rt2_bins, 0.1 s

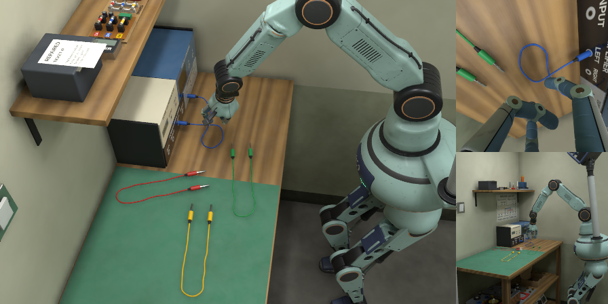R 482 -213 83, 9 -26 -96, 33 -90 28, 46, tips 0 29 102, 28 16 147, -28 16 146. Base. Camera 537 906 1211, -4 -66 -75, -100 9 -2

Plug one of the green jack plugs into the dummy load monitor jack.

0 123 142 125 125 127 110 172 128 128 128 128 128 128 128 128 128 128 128 128
